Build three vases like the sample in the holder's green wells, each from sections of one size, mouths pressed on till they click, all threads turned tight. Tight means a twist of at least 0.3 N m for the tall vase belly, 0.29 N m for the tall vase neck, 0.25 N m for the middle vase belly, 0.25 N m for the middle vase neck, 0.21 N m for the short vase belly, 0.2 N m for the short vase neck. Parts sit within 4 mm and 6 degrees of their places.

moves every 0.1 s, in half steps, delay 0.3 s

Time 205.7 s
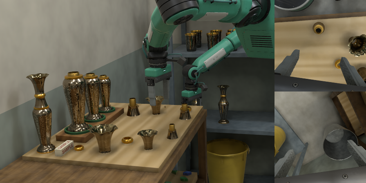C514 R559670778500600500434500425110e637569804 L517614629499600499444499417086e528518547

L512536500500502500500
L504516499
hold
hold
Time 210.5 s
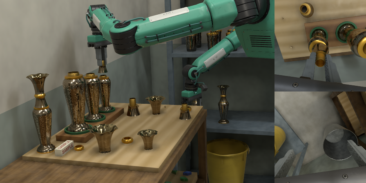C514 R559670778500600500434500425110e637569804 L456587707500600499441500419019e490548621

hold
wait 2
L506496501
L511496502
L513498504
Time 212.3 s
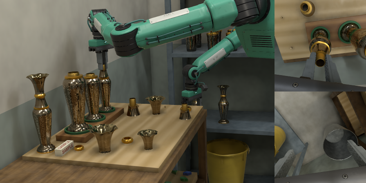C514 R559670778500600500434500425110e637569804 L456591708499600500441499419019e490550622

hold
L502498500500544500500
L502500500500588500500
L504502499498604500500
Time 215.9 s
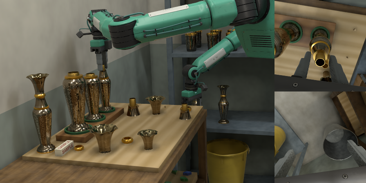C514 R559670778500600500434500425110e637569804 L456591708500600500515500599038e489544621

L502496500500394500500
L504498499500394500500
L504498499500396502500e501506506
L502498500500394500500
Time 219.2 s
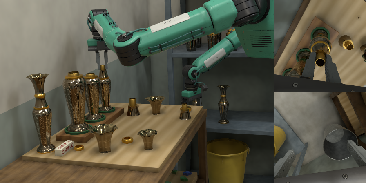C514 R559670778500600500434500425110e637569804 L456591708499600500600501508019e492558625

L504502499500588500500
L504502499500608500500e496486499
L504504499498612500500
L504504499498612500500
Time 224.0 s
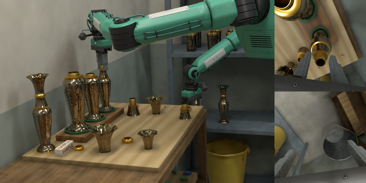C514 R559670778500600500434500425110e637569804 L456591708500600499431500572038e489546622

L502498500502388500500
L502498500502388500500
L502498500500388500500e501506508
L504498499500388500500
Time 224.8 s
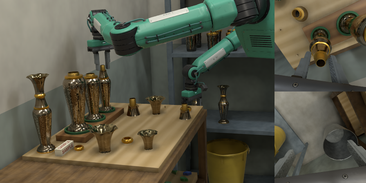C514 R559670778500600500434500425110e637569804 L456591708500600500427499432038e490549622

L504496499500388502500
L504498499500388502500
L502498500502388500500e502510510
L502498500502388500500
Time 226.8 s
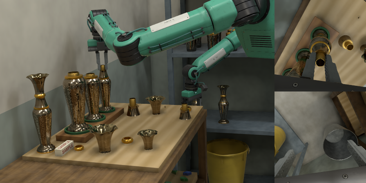C514 R559670778500600500434500425110e637569804 L456591708500600499600500509019e492558625

L504502499500608500500e496484499
L504502499500610500500
L504504499500612500500
L502504500500614500500
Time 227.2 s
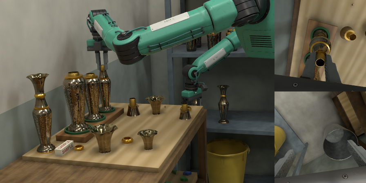C514 R559670778500600500434500425110e637569804 L456591708500600499590500457019e492556624

L502504500500614500500
L504504499500612500500e496486501
L504504499498612500500
L504504499498612500500
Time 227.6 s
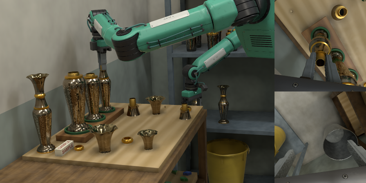C514 R560670778500600500434500425110e637569804 L456591708500600500528500404019e491553623

L504504499498614500500
L502504500498612500500
L502504500498612500500e497488505
L504504499500612500500
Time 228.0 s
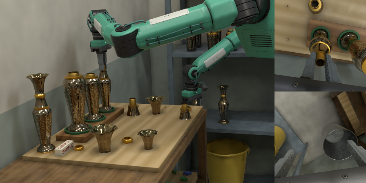C514 R560670778500600500434500425110e637569804 L456591708499600500458500409019e490551623

L504504499500612500500
L504504499498612500500
L504504499498612500500e497490507
L504504499500612500500
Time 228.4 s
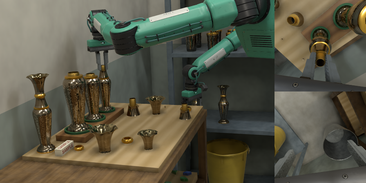C514 R560670778500600500434500425110e637569804 L456591708500600500405499470019e490549622

L504504497500612500500
L502504500498612500500
L502504500498612500500
L504504499498614500500e498488502
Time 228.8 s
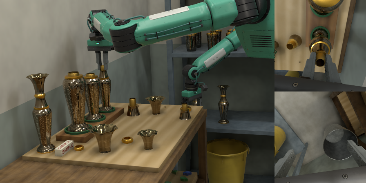C514 R559670778500600500434500425110e637569804 L456591708500600500419500559019e490546621

L504504497500612500500
L504504497500610500500
L504504499498612500500
L504502499498612500500
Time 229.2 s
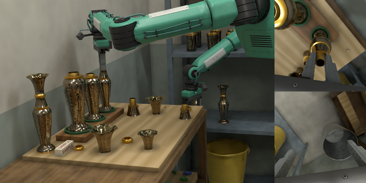C514 R559670778500600500434500425110e637569804 L456591708500600500489500599019e489544621

L504500499498612500500
L504500499500604500500e498490502
L504500499500566500500
L504500499500526500500
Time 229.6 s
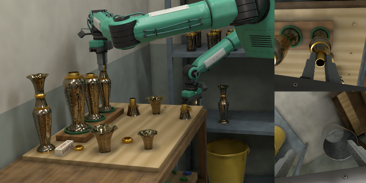C514 R559670778500600500434500425110e637569804 L456591708499600500566501575019e489544621

hold
hold
L502500500500498500519
hold
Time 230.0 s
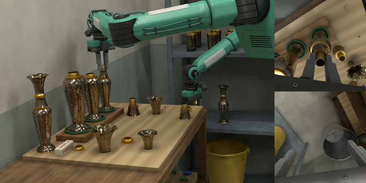C514 R559670778500600500434500425110e637569804 L456591708499600500585501552019e489542621

L504498499
L504496499500500500500
L504496499500492500500
L502498500500454500500
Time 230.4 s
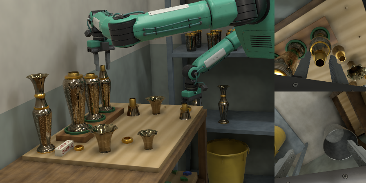C514 R559670778500600500434500425110e637569804 L456592708499600500585501553038e489542621

L502498500500414500500
L502498500500394500500
L504496499500390500500
L504498499500390502500e500506510
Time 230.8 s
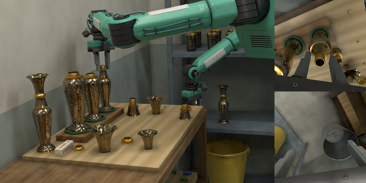C514 R559670778500600500434500425110e637569804 L456592708500600500563500577038e489543621

L504498501500388502500
L502498500500390500500
L502498500500388500500e501508508
L502496500500388500500
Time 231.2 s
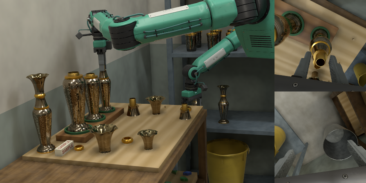C514 R559670778500600500434500425110e637569804 L456592708499600500487500599038e489545621

L504496499500390500500
L504498499500390500500e501508508
L502498500500390502500
L502498500500388502500
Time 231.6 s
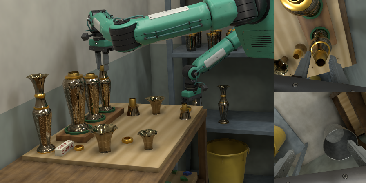C514 R559670778500600500434500425110e637569804 L456591708500600499418500557038e490547621

L502498500500390500500e501508508
L504498499502388500500
L504498499500388500500
L504498499500390500500
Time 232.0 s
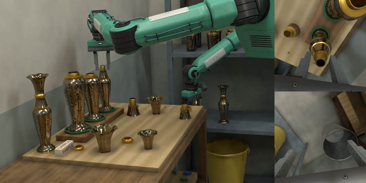C514 R559670778500600500434500425110e637569804 L456592708499600499402499479038e490548622

L502496500500390500500e502508510
L502498500500388500500
L502498500500388502500
L504498499500390502500
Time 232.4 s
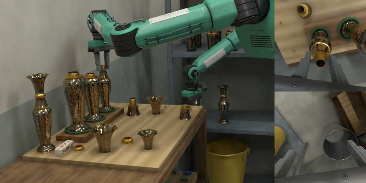C514 R559670778500600500434500425110e637569804 L456592708500600499440499420038e490550622

L502496502502390502500e501508508
L504498499502390500500
L502498500502390500500
L502498500500390500500
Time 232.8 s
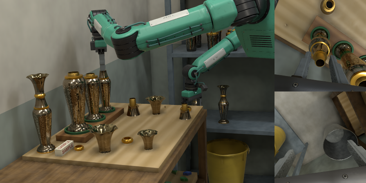C514 R559670778500600500434500425110e637569804 L456592708499600499529500404038e491553623

L502496500500390500500e502510512
L504498499500388502500
L504498499500396502500
L504498499500434500500
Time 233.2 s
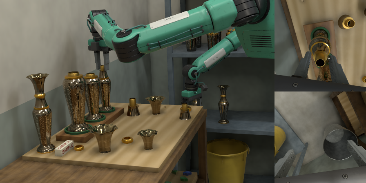C514 R559670778500600500434500425110e637569804 L456592708500600499590500456038e492556624

L502496500500476500500
hold
hold
hold
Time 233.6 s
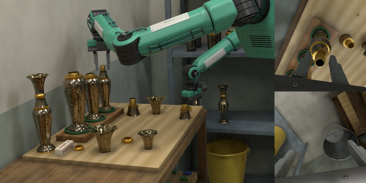C514 R559670778500600500434500425110e637569804 L456592708500600499600500504038e492558625

hold
L504498499
L504498497
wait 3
L504498501500500500462
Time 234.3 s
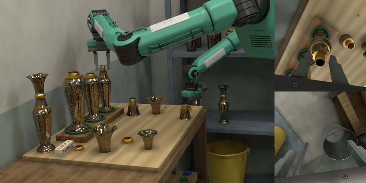C514 R559670778500600500434500425110e637569804 L456592708500600499600500504038e492558624

hold
hold
L502500500
L502506500
L502510500
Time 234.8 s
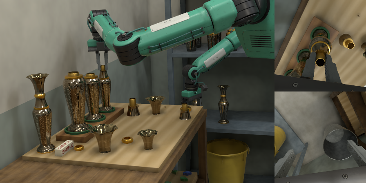C514 R559670778500600500434500425110e637569804 L456592708500600499600500504019e492558625

L504514499
L502516500
L502518500
hold
L504518497500522500500
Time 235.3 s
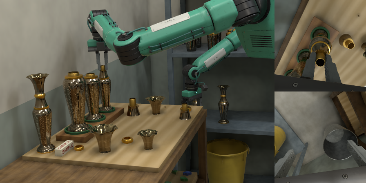C514 R560670778500600500434500425110e637569804 L456592708499600499600501504019e492558625

L504518497500560500500
L502518498498586500500
L502518500498596500500
L504518499498598498500
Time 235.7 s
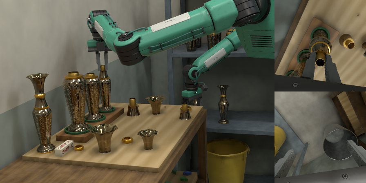C514 R560670778500600500434500425110e637569804 L456592708499600500600501492019e492558624

L504518497498598500500
L504518497498598500500
L504518497498596498500
L504518497498596498500
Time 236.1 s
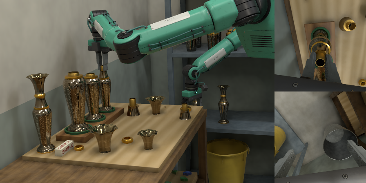C514 R560670778500600500434500425110e637569804 L456592708499600500571500430019e492556624

L504520497498598498500
L504518497498598500500
L504518497498598500500
L504518497498596498500
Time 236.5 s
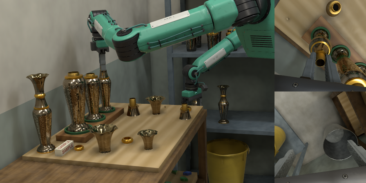C514 R560670778500600500434500425110e637569804 L456592708499600500509500400019e491554623

L504518497498598498500
L504518497498598498500
L504518497498598500500
L504520497498598500500
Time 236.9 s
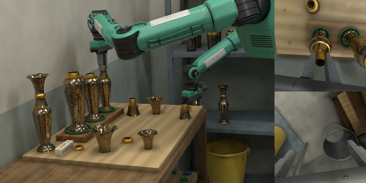C514 R560670778500600500434500425110e637569804 L456592708499600500442500419019e491552623

L504520497498598498500
L504518497498598498500
L504518497498596500500
L504520497498596500500
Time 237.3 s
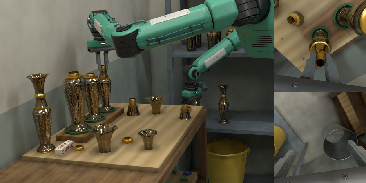C514 R560670778500600500434500425110e637569804 L456592708499600500403499477019e490551622

L504520497498598500500
L501518496498598500500
L501518496498598500500
L501518496498592500500
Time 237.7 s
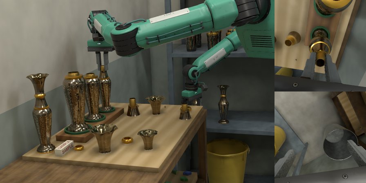C514 R560670778500600500434500425110e637569804 L456592708499600500411499545019e490550622

L501520496498578500500
L499518496498560500500
L499518496500540500500
L500520498500524500500
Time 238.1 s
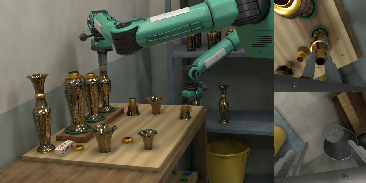C514 R560670778500600500434500425110e637569804 L457592708500600500459500591019e490549622

hold
hold
L500500500500500500500
hold
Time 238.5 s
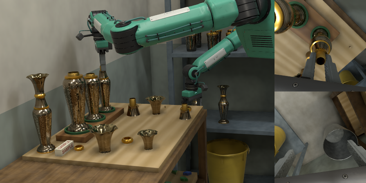C514 R560670778500600500434500425110e637569804 L457592708500600499481501598019e490548622

hold
hold
hold
hold
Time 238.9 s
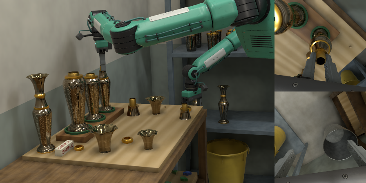C514 R559670778500600500434500425110e637569804 L456592708501600499482501598019e490548622

hold
L502498500
hold
hold
hold
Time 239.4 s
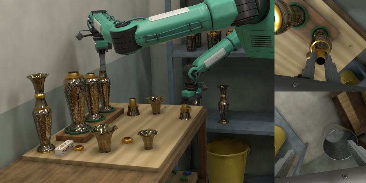C514 R559670778500600500434500425110e637569804 L457592708500600499482501598019e490548622

hold
L502498500500500500526
hold
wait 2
L504496499500502502500
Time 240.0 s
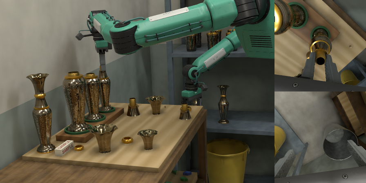C514 R559670778500600500434500425110e637569804 L456592708501600499482501598042e490548622

L502492498500504502500
L501480496
L504458497
L515448495500498500500
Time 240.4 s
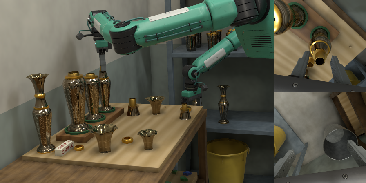C514 R559670778500600500434500425110e637569804 L456592708500600499483501599045e490548622

L539458491500492500500
L560478483500484500500
L573496479500474500500
L579508477500466500500
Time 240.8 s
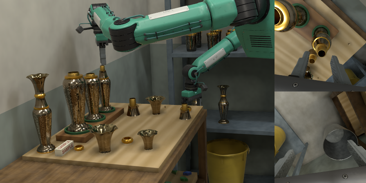C514 R559670778500600500434500425110e637569804 L460583707500600500481500598045e489545620

L583516477500462500500
L583522477500462500500
L584526479500462498500e507514472
L584528479500462498500
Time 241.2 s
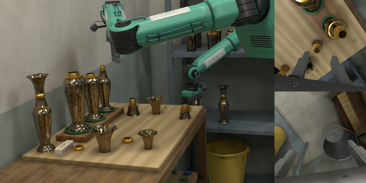C514 R559670778500600500434500425110e637569804 L476584702499600500459500591045e491548612

L581530477500462498500
L579530477500462498500
L579530477500462498500
L577532478500464500500
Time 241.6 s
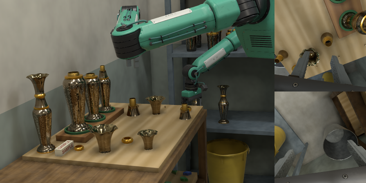C514 R559670778500600500434500425110e637569804 L493590698499600499435500576045e492551606

L577532478500464500500
L577532478500462498500
L578534480500462498500
L578536480500462500500
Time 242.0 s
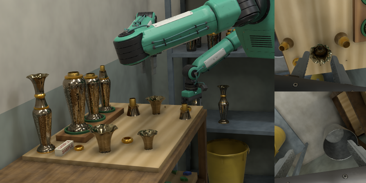C514 R559670778500600500434500425110e637569804 L507597694499600499419499558045e494554603

L576538480500462500500
L573540479500462498500
L571542479500464498500
L566548482500466500500
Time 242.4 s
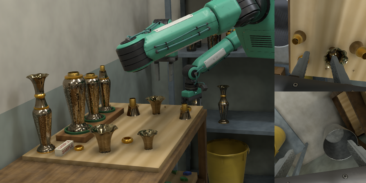C514 R559670778500600500434500425110e637569804 L523605689499600499406499533045e496560602

L556556486500470500500e514536501
L541554489500478500500e514530499
L521542494500488500500e510520498
L508528499
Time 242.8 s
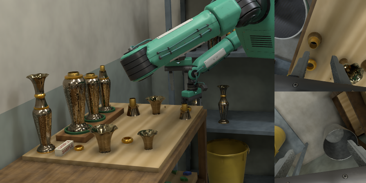C514 R559670778500600500434500425110e637569804 L537615685499600499400499507045e499568602

L504512499
hold
hold
L502498500
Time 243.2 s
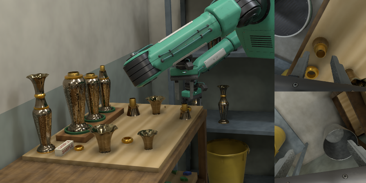C514 R559670778500600500434500425110e637569804 L541624684499600499400499499045e502573601

Le489482504
Le477462510
L502498500e474452513
Le474450515
Le477450516
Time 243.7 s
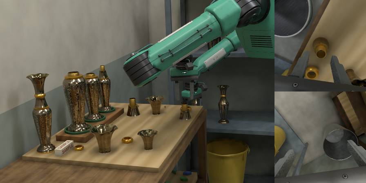C514 R559670778500600500434500425110e637569804 L541624684499600499400499500045e499569602

Le479452516
Le481452520
Le482450522
L504498497e482446522
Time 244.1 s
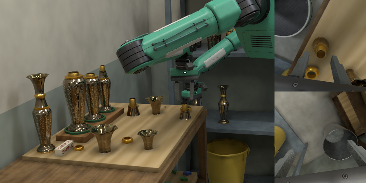C514 R559670778500600500434500425110e637569804 L541624684499600499400499500045e495558606

L502500498500498498500e486448525
Le490458522
L502498500500500500500
hold
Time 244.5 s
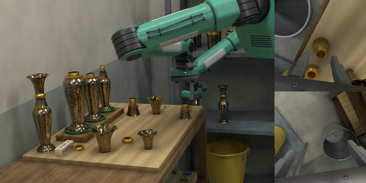C514 R559670778500600500434500425110e637569804 L541624684499600500400499499045e491547610

hold
L500508502
L497520505
L499534504
